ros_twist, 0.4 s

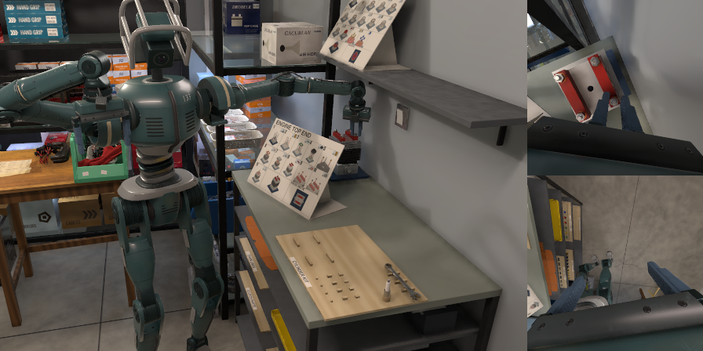R 359 -298 418, 0 0 -100, 0 -100 0, 110. L 182 830 201, -14 22 -97, 84 54 0, 21. Base. Camera 1558 -638 842, -75 53 -40, 58 82 1

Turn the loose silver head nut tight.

right_twist: {linear: {x: 0.000, y: 0.000, z: 0.000}, angular: {x: 0.00, y: 0.00, z: 0.00}}
right_gripper: {position: 0.110}
left_twist: {linear: {x: 0.001, y: -0.002, z: -0.003}, angular: {x: 0.00, y: 0.00, z: 0.45}}
left_gripper: {position: 0.009}
cmd_vel: {linear: {x: 0.000, y: 0.000}, angular: {z: 0.000}}
